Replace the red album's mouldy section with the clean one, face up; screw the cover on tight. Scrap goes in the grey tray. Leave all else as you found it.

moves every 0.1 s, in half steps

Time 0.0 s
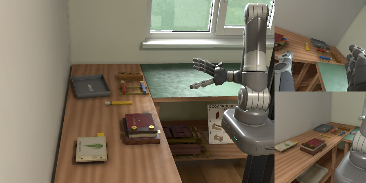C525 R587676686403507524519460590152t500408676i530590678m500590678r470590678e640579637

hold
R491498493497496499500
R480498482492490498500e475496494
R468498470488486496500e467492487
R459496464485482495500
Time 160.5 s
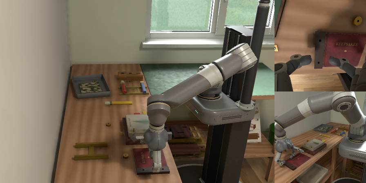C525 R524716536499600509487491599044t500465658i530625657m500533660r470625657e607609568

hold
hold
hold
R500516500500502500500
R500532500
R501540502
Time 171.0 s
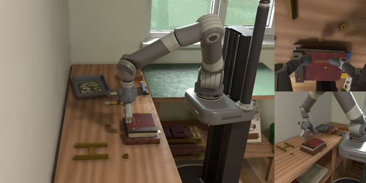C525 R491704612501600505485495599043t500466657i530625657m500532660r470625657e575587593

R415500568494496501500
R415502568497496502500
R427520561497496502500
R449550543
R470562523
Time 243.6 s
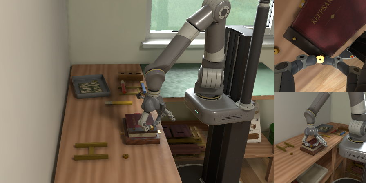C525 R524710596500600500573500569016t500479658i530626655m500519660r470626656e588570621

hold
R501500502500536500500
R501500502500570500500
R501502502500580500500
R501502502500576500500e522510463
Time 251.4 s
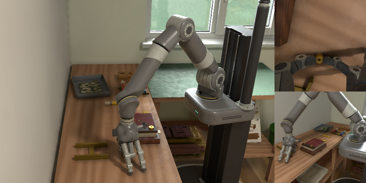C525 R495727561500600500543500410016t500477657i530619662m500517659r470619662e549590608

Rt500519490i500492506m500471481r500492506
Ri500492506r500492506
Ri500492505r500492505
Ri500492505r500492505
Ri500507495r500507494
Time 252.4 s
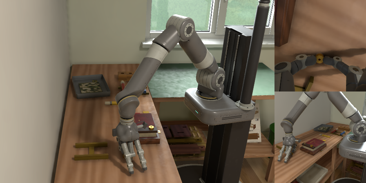C525 R495727561500600500543500410015t500478658i530629652m500517660r470627655e549590608

Ri500498503
hold
hold
hold
R502482499
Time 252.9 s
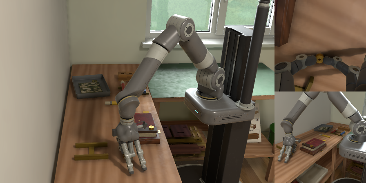C525 R495727561500600500543500410015t500478658i530626656m500517660r470626656e549590608

R502462499
R500440500
R499426503
R499420503500498500500
R501424509502492499500
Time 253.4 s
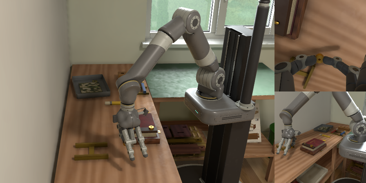C525 R495708561500600500545500410015t500478658i530625656m500517660r470626656e556583614

R508444537502466499500
R516468565500440500500
R522482583500428500500
R524488586502422499500
R525492583502422499500
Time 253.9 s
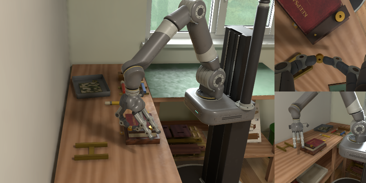C525 R500701581500600500588500453015t500478658i530625656m500517660r470626656e563575628

R521494578502428499500
R517494562502444499500
R511496542502462499500
R506498522500482500500
R500500507500496500500
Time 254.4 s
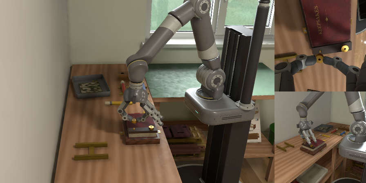C525 R503699593499600499599501490015t500478658i530625656m500517660r470626656e570571637

R500500500502500499500
hold
hold
R500514500
R500528500
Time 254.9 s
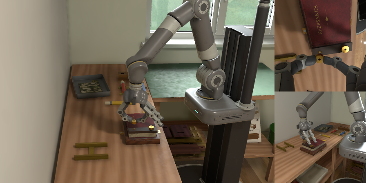C525 R503702593500600500599500490015t500478658i530625656m500517660r470626656e569571636

R501536497
R503534498
R502526499
R500518500
R500510500
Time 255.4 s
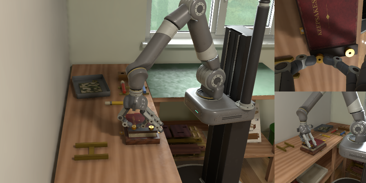C525 R503708593500600500599500490015t500478657i530625656m500517660r470626656e564573634

hold
hold
R500510500500544500500
R500510500500588500500
R502510499499602498500e505502478
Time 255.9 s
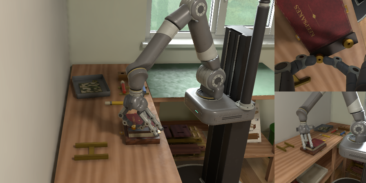C525 R503708593499600500586501450015t500478657i530625656m500517660r470626656e565573633

R500510500499604498500
R500510500500604500500
R500510500500604500500
R502510499499604498500
R500510500499604498500
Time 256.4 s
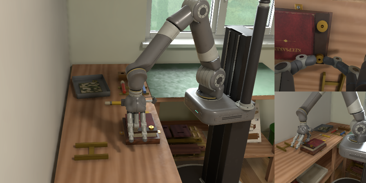C525 R503709593500600500504500400015t500478657i530625656m500517660r470626656e567573628

R497506499500602500500
R497504499500602500500
R498504501500602500500
R498504501500602500500
R499504503500604500500
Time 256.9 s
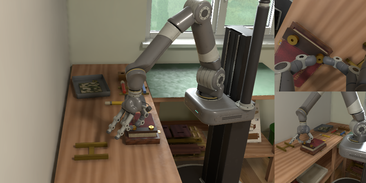C525 R503709593501600500419501441015t500478658i530625656m500517660r470626656e569574624

R501504502500604500500e512502477
R501504502500602500500
R501504502500602500500
R501504502500602500500
R504504502500602500500
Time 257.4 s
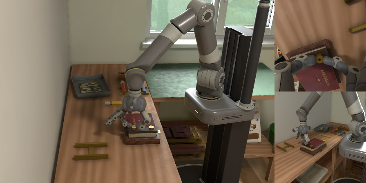C525 R502709593500600500407500536015t500478657i530625656m500517660r470626656e571574619

R504504502500602500500
R504504502500602500500
R504504500500602500500
R504504500500602500500e516508469
R506504499500604500500
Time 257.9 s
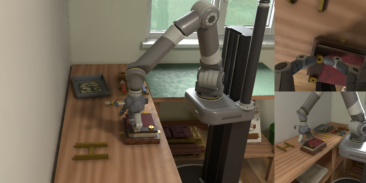C525 R503709593500600499479500598015t500478657i530625656m500517660r470626656e575575613

R506504499500604500500
R506504499500602500500
R505504497501602497500
R505504497501602497500
R503504498500596500500
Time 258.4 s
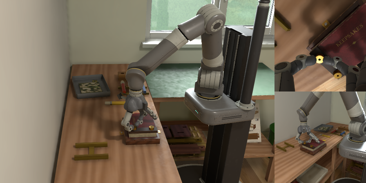C525 R503709593500600500570500572015t500478658i530625656m500517660r470626656e580578604

R502504496500558500500
R501504497500520500500
hold
hold
R501504497499496498500t500514493m500476486
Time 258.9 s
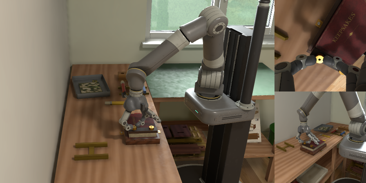C525 R503709593499600500581501559015t500478658i530625656m500517660r470626656e582580601

R502504499499492498500t500505498i500501500m500491496
R501504497500492500500t500499500m500500501
R501504497500492500500t500498500m500502500
R499502498500484500500t500496500m500503500
R499502498500470500500t500495500m500504500
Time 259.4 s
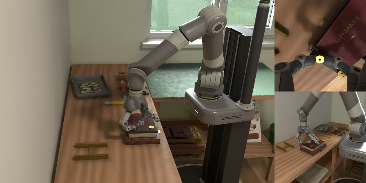C525 R503709593499600500573501568021t500475658i530626656m500520661r470626656e581579602

R499500498500442500500t500491500i500499501m500509499
R500500500500414500500t500495500m500509499r500499501
R500498500500402500500t500498500m500506499
R500498500500402500500m500501500
R500500500500402500500
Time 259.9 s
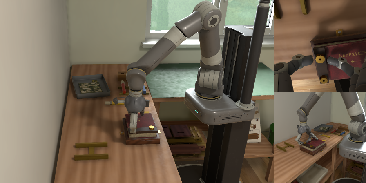C525 R503709593500600500498500600034t500470657i530625657m500528660r470625656e577576610

R500500500500402500500
R500500500500400500500
R500500500500400500500
R500500500500402500500
R500500500500402500500
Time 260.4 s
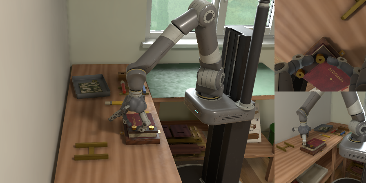C525 R503709593500600500416500555034t500470657i530625657m500527660r470625656e573574617

R500498500500402500500
R500498500500402500500
R500500500500402500500
R500500500500402500500
R500500500500402500500
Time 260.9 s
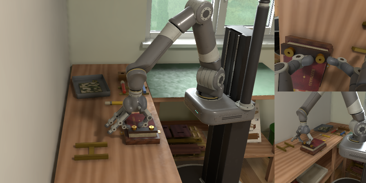C525 R503709593500600500407500463034t500470657i530625657m500527660r470625656e570574623

R500500500500402500500e495500508
R498500501500402500500
R500500500500402500500
R499500503501402502500
R501500502501402502500
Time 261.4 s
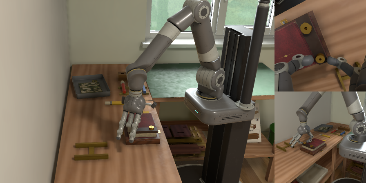C525 R503709593500600500478500403034t500470657i530625657m500527660r470625656e568573626

R500500500502402499500
R500500500502402499500
R500500500500400500500
R500500500500402500500
R500500500500402500500
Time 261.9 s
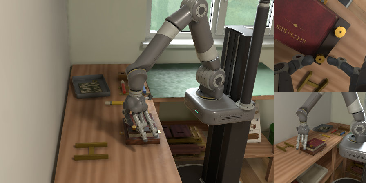C525 R503709593500600500567500426034t500470657i530625657m500527660r470625656e566573630

R500500500500402500500
R500500500500402500500
R500500500500408500500
R500500500500444500500
R501500502500482500500
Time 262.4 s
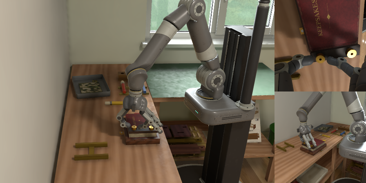C525 R503709593500600500600500490034t500470657i530625657m500527660r470625656e564573634

hold
hold
Rt500504500m500496500
Rt500505500m500495500
hold
Rt500503500m500495500
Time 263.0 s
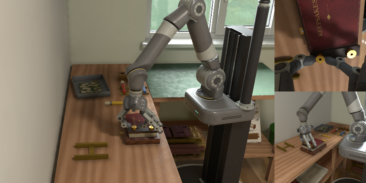C525 R503709593500600500599500490025t500475657i530625657m500523660r470625656e564573634

Rt500502500m500495500
Rt500503500m500495500
Rt500503500m500501500
Rt500504500m500501500
Rt500499500m500499500
Rt500505497i500498502m500487494r500496503
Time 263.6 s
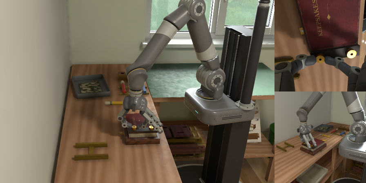C525 R503709593500600500599500490020t500477658i530625657m500521660r470625657e564573634

Rt500512493i500494505m500476487r500493506
Rt500517490i500491507m500470481r500493506
Ri500492507m500473482r500492506
Rt500518490i500492506m500471482r500492506
Ri500492506r500492506
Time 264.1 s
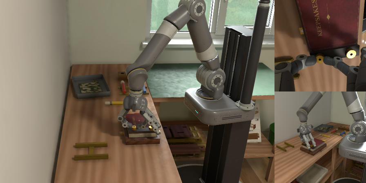C525 R503709593500600500599500490016t500479657i530614666m500518660r470614666e564573634

Ri500492505r500492505
Ri500492505r500492505
Ri500507495r500508494
Ri500516487r500516488
Ri500516487r500516488
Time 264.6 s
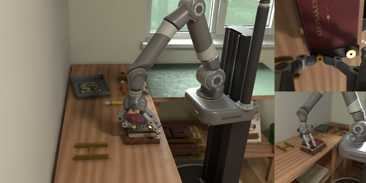C525 R503709593500600500599500490016t500479657i530619662m500518660r470618662e564573634

Ri500513488r500511491
Ri500504496
Ri500501500
Ri500498503
hold
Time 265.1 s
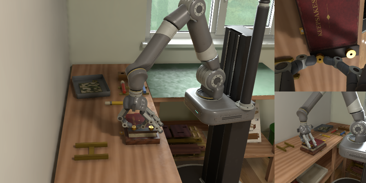C525 R503709593500600500599500490016t500479657i530626655m500518660r470626656e564573634

hold
hold
R500500500500544500500
R500502500500588500500
R500502500500600500500
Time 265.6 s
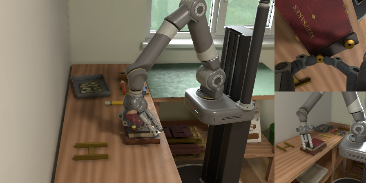C525 R503709593500600500586500449016t500479657i530623658m500518660r470626656e565573633

R500500500500602500500e508500479
R500500500499602498500
R500502500500602500500
R500502500500602500500
R500502500500602500500
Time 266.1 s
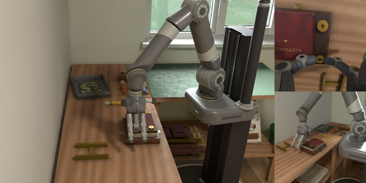C525 R503709593500600500504500400016t500479657i530623658m500518660r470626656e567573628

R501502502500602500500
R501502502498602501500
R501502502498602501500
R501502502500602500500
R503502501500602500500
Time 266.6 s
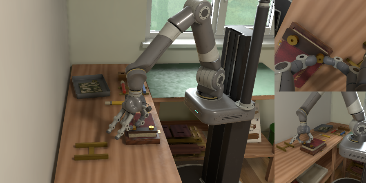C525 R503709593500600500418500442016t500479657i530623658m500518660r470626656e569573624

R503502501500600500500e513502478
R503502501500600500500
R502502499500602500500
R502502499500602500500
R502502499500602500500
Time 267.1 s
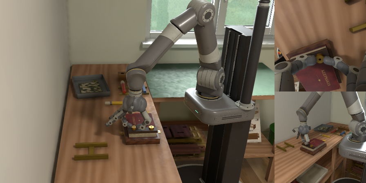C525 R503709593500600500407500537016t500479657i530623658m500518660r470626656e572574619

R502502499500600500500
R503502498500600500500
R503502498500602500500
R502502499500602500500e516508469
R501502497500602500500
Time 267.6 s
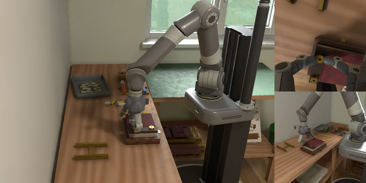C525 R503709593500600500479500598016t500479657i530623658m500518660r470626656e575575613

R501502497500602500500
R501502497500600500500
R501502497500600500500
R499502498500602500500
R499502498500594500500
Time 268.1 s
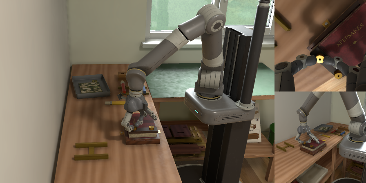C525 R503709593500600500570500571015t500479657i530623658m500518660r470626656e580579604

R499502498500558500500
hold
hold
hold
R497502499500496500500t500509495m500484492
R497502499500494500500t500500501i500501500m500499500
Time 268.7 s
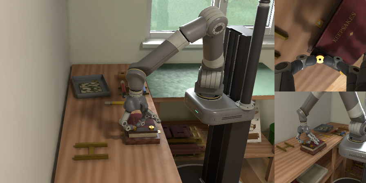C525 R503709593500600500581500559016t500479657i530623658m500518660r470626656e582580601

R499502498500492500500t500498500m500501500
R500502500500490500500t500497500m500502500
R500502500499482498500t500496500m500503500
R500502500500470500500t500491501m500508500
R498502501500442500500t500492500m500508499r500499501
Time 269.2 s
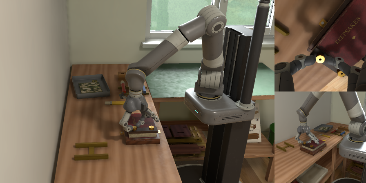C525 R503709593500600500571500570025t500475658i530624658m500523661r470626656e581579602

R500500500500414500500t500496500i500501499m500506499
R498498501500402500500m500502500
R500498500500400500500
R500500500500402500500m500499500
R500500500500402500500
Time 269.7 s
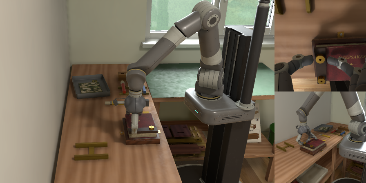C525 R503709593500600500488500599034t500470658i530625657m500528660r470625657e576576612

R500500500500400500500
R500500500500400500500
R500498500500402500500
R501500502500404500500
R501500502500402500500
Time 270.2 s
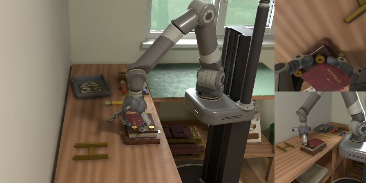C525 R503709593500600500412500547034t500470658i530625657m500528660r470625657e572574618

R500500500500402500500
R500500500500402500500
R500500500500402500500
R500500500502402499500
R500500500502402499500e493500509
